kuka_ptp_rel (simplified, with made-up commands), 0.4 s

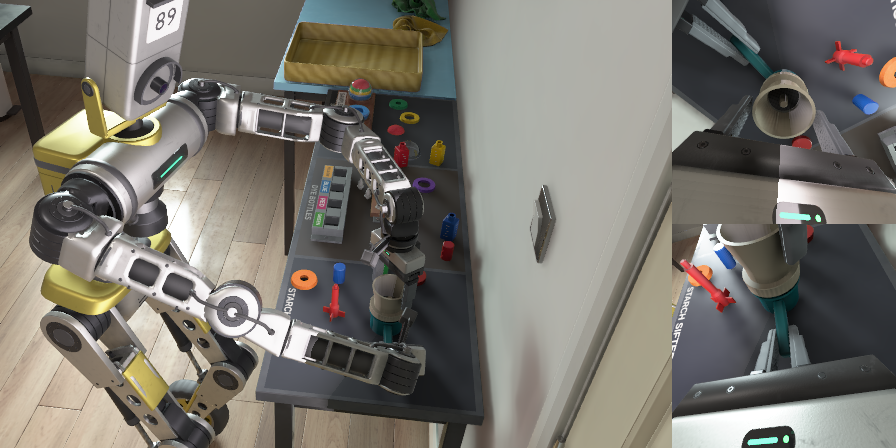R joints 67 -4 -44 11 -89 86 -105, 550 10 28, -25 75 -61, 95 31 -1, 15. L joints 82 21 -84 74 -98 91 -75, 525 97 100, 0 0 -100, -80 60 0, 84. Torso joints 369. Base. Camera 706 -866 1022, -24 75 -62, 94 34 5

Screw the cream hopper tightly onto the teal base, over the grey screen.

R: GRIP(0.0)
L: PTP_REL {A1 -1.08, A2 0.50, A3 1.69, A4 1.03, A5 -1.16, A6 0.97, A7 45.81}
